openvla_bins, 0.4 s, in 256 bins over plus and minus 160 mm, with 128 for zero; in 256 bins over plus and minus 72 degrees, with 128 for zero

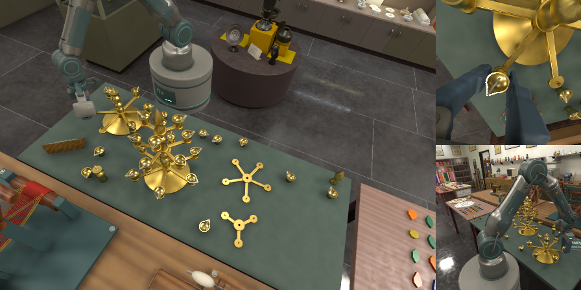R -557 -144 1035, -7 61 79, 49 71 -50, 33. Base. Camera 878, 9 -58 -81

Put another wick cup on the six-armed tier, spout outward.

128 129 130 128 128 128 125 128 128 128
